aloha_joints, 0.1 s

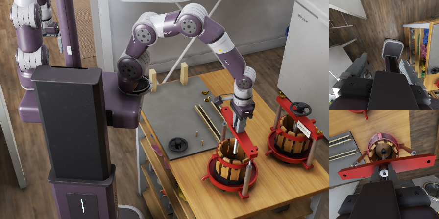R joints 103 21 36 85 0 38 -33, -29 -588 279, 0 -1 -100, -94 -35 0, 24. L joints 8 11 10 128 0 31 -8, 345 225 340, 0 0 -100, 0 -100 0, 94. Torso joints 862. Base. Camera -1302 -405 1408, 77 6 -64, 8 -100 1
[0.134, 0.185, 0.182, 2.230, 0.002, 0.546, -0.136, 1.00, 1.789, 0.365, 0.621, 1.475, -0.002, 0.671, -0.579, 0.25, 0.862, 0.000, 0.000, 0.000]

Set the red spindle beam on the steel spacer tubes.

[0.137, 0.186, 0.183, 2.229, 0.003, 0.544, -0.139, 1.00, 1.788, 0.403, 0.642, 1.465, -0.002, 0.622, -0.578, 0.00, 0.862, 0.000, 0.000, 0.000]
